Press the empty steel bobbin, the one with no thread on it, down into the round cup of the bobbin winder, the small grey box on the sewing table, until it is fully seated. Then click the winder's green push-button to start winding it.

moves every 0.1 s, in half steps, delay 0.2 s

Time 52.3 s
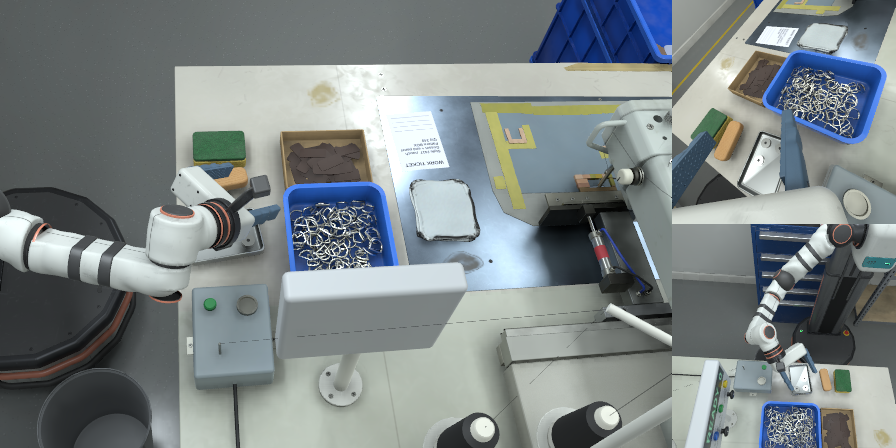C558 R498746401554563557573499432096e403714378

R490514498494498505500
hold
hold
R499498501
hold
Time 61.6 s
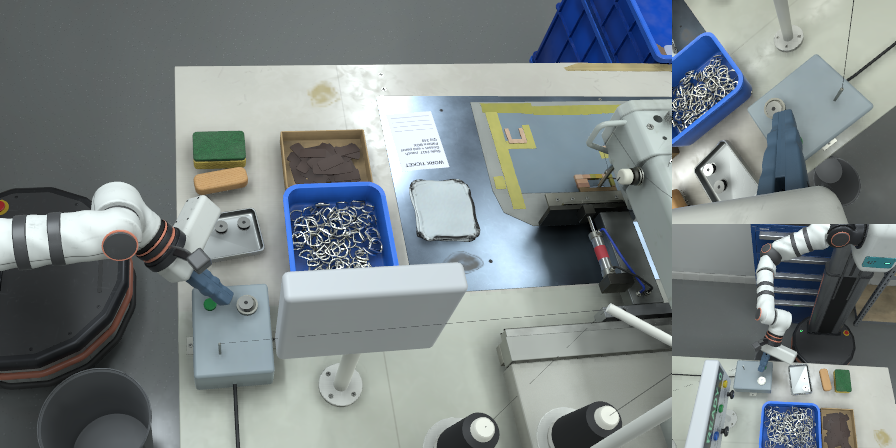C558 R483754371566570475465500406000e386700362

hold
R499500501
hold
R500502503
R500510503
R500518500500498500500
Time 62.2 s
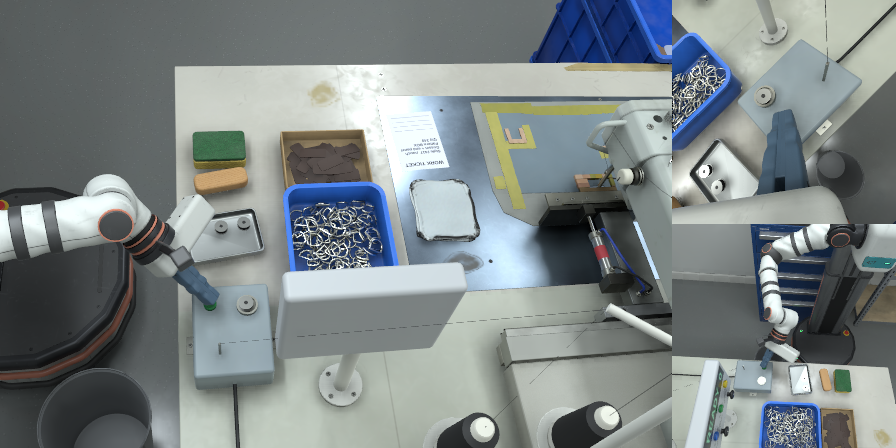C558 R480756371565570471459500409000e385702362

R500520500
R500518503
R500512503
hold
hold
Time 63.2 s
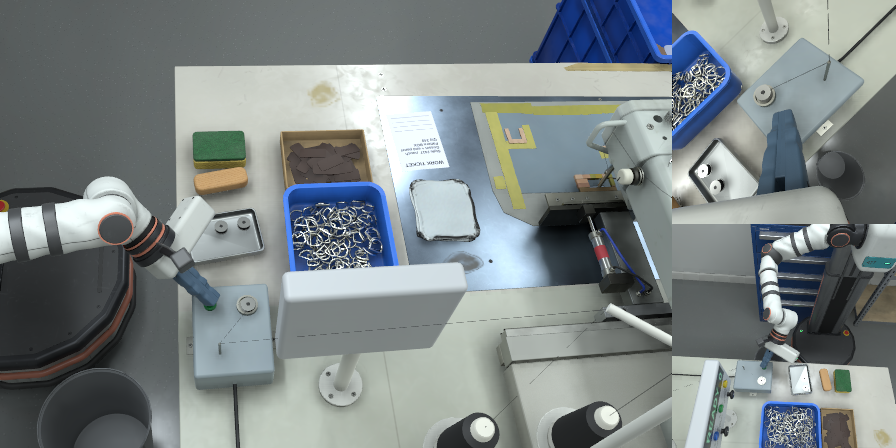C558 R480753371565571472460500408000e386695359

R500446503499500501540
R501470501499500499540
R500490500500500500540
R500498500500500500533
hold
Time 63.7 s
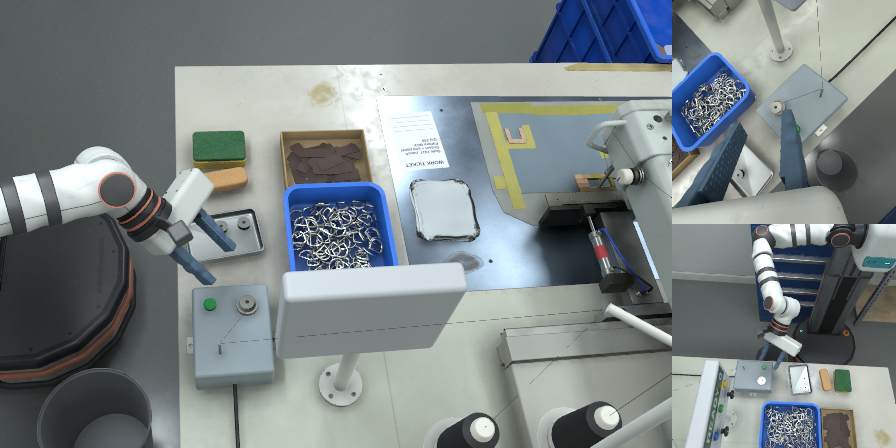C558 R480739371565571472460500408076e389681356

hold
hold
hold
hold
hold
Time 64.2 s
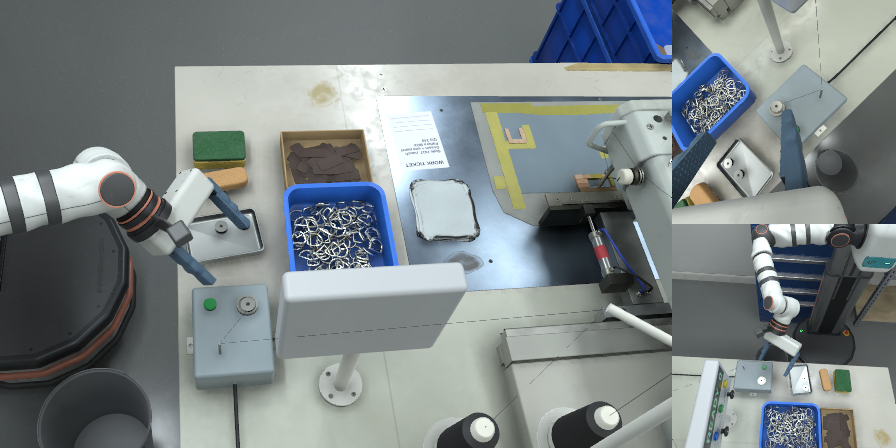C558 R480739371565571472460500408096e389681356

hold
hold
hold
hold
hold
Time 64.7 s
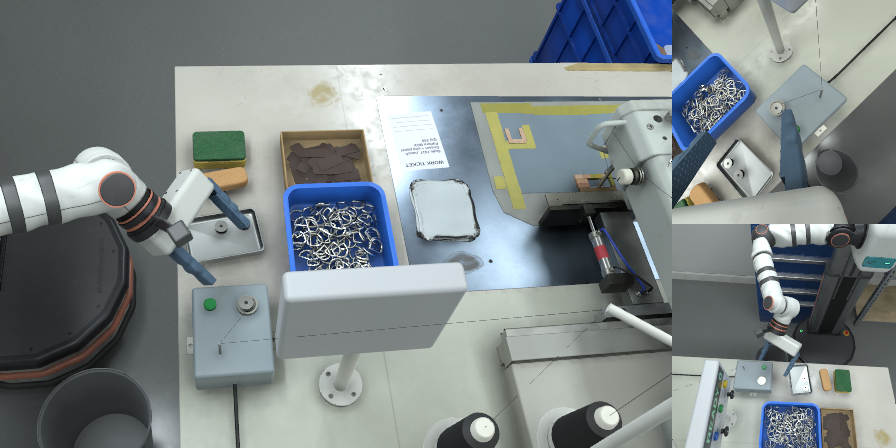C558 R480739371565571472460500408096e389681356

hold
hold
hold
hold
hold
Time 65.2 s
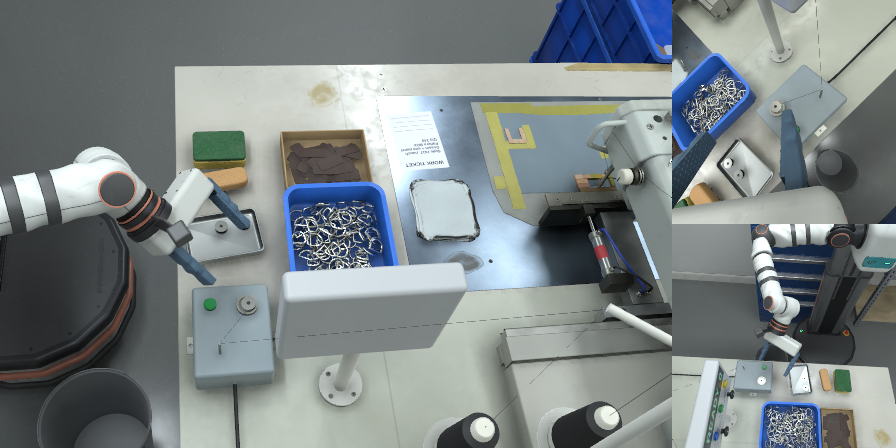C558 R480739371565571472460500408096e389681356

hold
hold
hold
hold
hold
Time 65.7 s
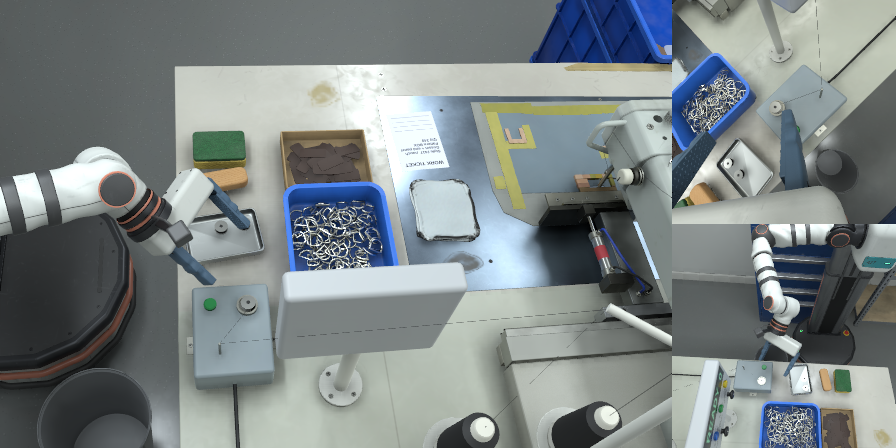C558 R480739371565571472460500408096e389681356

done
